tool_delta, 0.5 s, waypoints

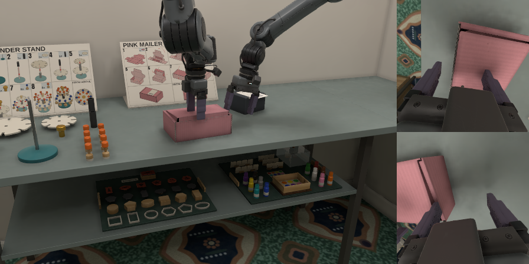R 154 447 1323, -21 97 -9, 89 23 40, 94. L -6 426 1233, 1 100 0, -37 0 93, 84. Base. Camera 522, 0 38 93, 100 -1 0

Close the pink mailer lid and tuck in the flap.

R495505511494499501499 L500498509507500500500 B500500500
